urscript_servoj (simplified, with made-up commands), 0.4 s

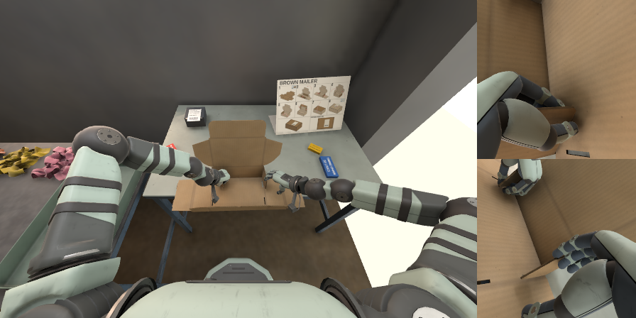R joints 85 64 64 121 10 19 -95, 458 -147 853, 16 19 -97, 74 63 25, 61, tips 13 3 104, 18 78 105, 2 75 106, -11 77 102. L joints 103 19 40 103 20 23 -71, 499 83 797, 13 25 -96, -63 77 11, 3, tips 14 -28 104, 17 -45 105, 4 -44 105, -11 -41 102. Torso joints 736. Base. Head 0 52. Camera 130 -1 1462, 61 0 -79, 0 -100 0
right: servoj([1.4799, 1.1146, 1.1149, 2.1138, 0.1670, 0.3344, -1.6530])
right: rq_move(62)
right: set_thumb([0.013, 0.003, 0.104])
right: set_index([0.018, 0.078, 0.105])
right: set_middle([0.002, 0.075, 0.106])
right: set_ring([-0.011, 0.077, 0.102])
left: servoj([1.7952, 0.3276, 0.6916, 1.8026, 0.3570, 0.4026, -1.2342])
left: rq_move(244)
left: set_thumb([0.014, -0.028, 0.104])
left: set_index([0.017, -0.045, 0.105])
left: set_middle([0.004, -0.044, 0.105])
left: set_ring([-0.011, -0.041, 0.102])
set_torso([0.736])
set_base([0.000, 0.000, 0.0000])
set_head([0.0011, 0.9079])

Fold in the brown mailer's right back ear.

right: servoj([1.4825, 1.1123, 1.1144, 2.1147, 0.1771, 0.3368, -1.6460])
right: rq_move(60)
right: set_index([0.017, 0.075, 0.106])
right: set_middle([0.004, 0.078, 0.106])
left: servoj([1.7993, 0.3280, 0.6947, 1.8242, 0.3740, 0.4284, -1.2040])
left: rq_move(219)
left: set_thumb([0.015, -0.025, 0.105])
left: set_index([0.017, -0.050, 0.105])
left: set_middle([0.004, -0.047, 0.105])
left: set_ring([-0.010, -0.044, 0.101])
